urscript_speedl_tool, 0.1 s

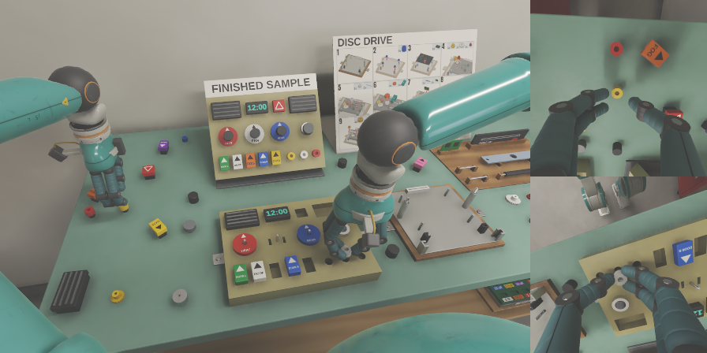R 155 458 322, -1 100 -1, -100 -1 7, 8, tips 0 -13 145, 12 12 146, -12 13 147. L -304 464 462, 0 100 0, -18 -1 98, 27, tips 0 23 145, 12 -21 147, -12 -22 147. Base. Camera 1319, 1 67 74, 100 -1 0

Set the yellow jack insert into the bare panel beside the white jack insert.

speedl(in_tool([0.005, -0.001, 0.000, -0.01, -0.04, 0.00]), a=5) # right
rq_move(255) # right
set_thumb([0.000, 0.000, 0.000]) # right
set_index([0.000, 0.000, 0.000]) # right
set_middle([0.000, 0.000, 0.000]) # right
speedl(in_tool([0.001, 0.000, 0.010, 0.00, 0.00, 0.00]), a=5) # left
rq_move(202) # left
set_thumb([0.000, 0.000, 0.000]) # left
set_index([0.000, 0.000, 0.000]) # left
set_middle([0.000, 0.000, 0.000]) # left
set_base([0.000, 0.000, 0.00])
